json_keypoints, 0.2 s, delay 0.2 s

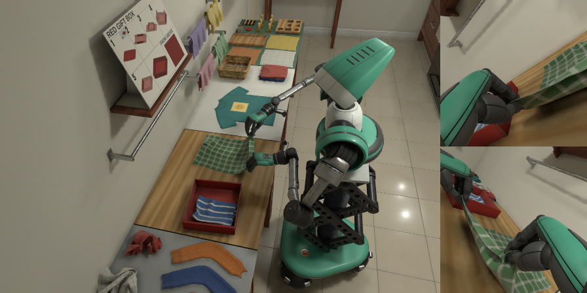R 461 -127 106, 30 46 -84, 51 66 55, 0, tips 12 44 124, 22 48 125, 3 52 127, -12 46 122, -28 49 109. L 425 86 79, 58 11 -81, -80 -14 -59, 0, tips 15 -46 123, 23 -53 126, 6 -51 126, -12 -47 122, -28 -49 109. Base. Camera 209 1222 1303, 22 -70 -68, -97 -26 -6
{"right": {"points": [425.0, -183.0, 206.0, 455.5, -134.1, 100.2, 465.7, -120.8, 111.2], "thumb": [12.0, 43.8, 123.7], "index": [21.7, 48.0, 124.9], "middle": [3.1, 52.2, 127.4], "ring": [-12.2, 46.4, 121.9], "little": [-27.8, 49.4, 109.4]}, "left": {"points": [355.3, 72.7, 176.4, 416.8, 84.2, 73.5, 432.7, 87.0, 85.2], "thumb": [15.1, -46.1, 123.3], "index": [22.9, -52.6, 126.4], "middle": [5.6, -50.5, 126.1], "ring": [-12.4, -46.8, 121.8], "little": [-27.6, -49.3, 109.1]}, "base": [0.0, 0.0, 0.000]}

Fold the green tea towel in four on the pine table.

{"right": {"points": [389.4, -184.2, 167.7, 414.9, -133.8, 61.4, 423.2, -119.1, 72.2], "thumb": [21.5, 84.8, 97.8], "index": [17.6, 24.4, 111.7], "middle": [5.6, 35.9, 117.3], "little": [-27.7, 49.3, 109.4]}, "left": {"points": [330.7, 71.1, 152.7, 389.9, 83.6, 48.6, 405.9, 86.9, 60.0], "thumb": [21.2, -84.5, 97.6], "index": [17.4, -24.6, 112.0], "middle": [4.8, -36.5, 118.3], "ring": [-12.4, -47.4, 121.7], "little": [-27.6, -49.2, 109.1]}}
